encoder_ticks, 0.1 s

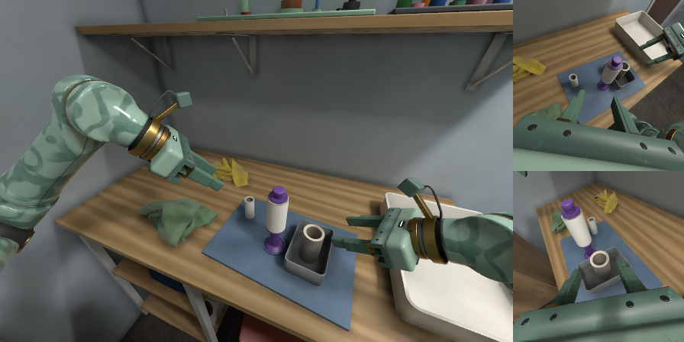R joints 46 44 -35 128 -134 78 -23, 468 -92 175, 39 70 -59, 88 -48 1, 64. L joints 64 56 -25 129 -126 106 -23, 450 196 277, 42 -52 -74, -78 -62 -1, 48. Torso joints 306. Base. Camera 164 23 510, 80 22 -56, 26 -96 0
2576,2547,1652,3505,523,2940,1785,64,2772,2686,1759,3516,618,3249,1781,48,306,0,0,2048

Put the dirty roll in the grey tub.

2586,2558,1663,3512,541,2950,1784,64,2773,2685,1759,3516,617,3250,1781,48,306,0,0,2048
